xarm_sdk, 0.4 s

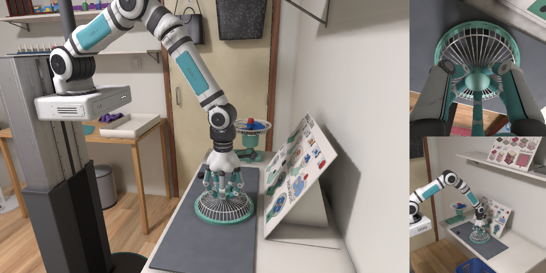R 612 -142 964, 1 0 -100, -58 -82 0, 38, tips 0 -27 146, 25 -8 146, 16 21 146, -16 22 146, -26 -8 146. Base. Camera 683 -852 1405, -17 93 -33, 99 16 -3
arm.set_servo_cartesian([611.9, -142.1, 963.7, 180.0, -0.4, -35.2])
arm.set_gripper_position(204)
arm.move_thumb(0.0, -27.3, 146.1)
arm.move_index(25.3, -8.5, 146.2)
arm.move_middle(15.6, 21.4, 146.1)
arm.move_ring(-15.9, 21.9, 145.8)
arm.move_little(-26.4, -8.3, 145.8)
base.move(0.0, 0.0, 0.0)

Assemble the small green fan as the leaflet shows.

arm.set_servo_cartesian([612.4, -135.8, 980.9, 179.9, -0.2, -35.3])
arm.set_gripper_position(123)
arm.move_thumb(0.0, -10.5, 137.6)
arm.move_index(2.5, -0.7, 133.5)
arm.move_middle(1.7, 2.5, 133.3)
arm.move_ring(-2.7, 3.4, 133.6)
arm.move_little(-4.8, -1.7, 134.1)
